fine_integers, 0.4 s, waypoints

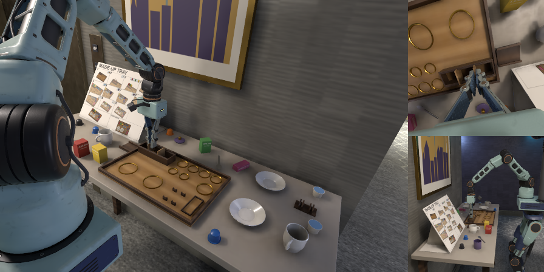R 507 217 62, 0 0 -100, -3 100 0, 3. Base. Camera -70 -339 521, 77 43 -46, 53 -84 10
50659,21664,6205,406,-31382,-48,281,0,0,0

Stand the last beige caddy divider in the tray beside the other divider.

50711,21668,5080,411,-31455,1,1781,5,-1,0
